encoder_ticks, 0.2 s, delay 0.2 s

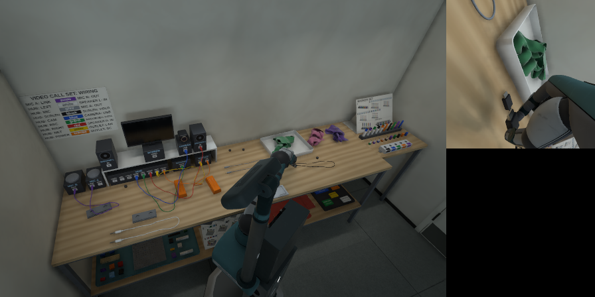R joints 80 50 83 -4 -51, 173 -718 57, -39 -45 -80, 75 -66 1, 7, tips 15 32 124, 15 64 126, 6 45 63. Torso joints 575. Base. Camera -243 586 1282, 49 -58 -66, -74 -67 3
2955,2614,2997,2008,1472,7,15,32,124,15,64,126,6,45,63,575,0,0,2048

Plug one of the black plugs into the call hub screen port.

2928,2479,3122,2149,1700,0,16,46,120,17,50,122,6,45,63,575,0,0,2048
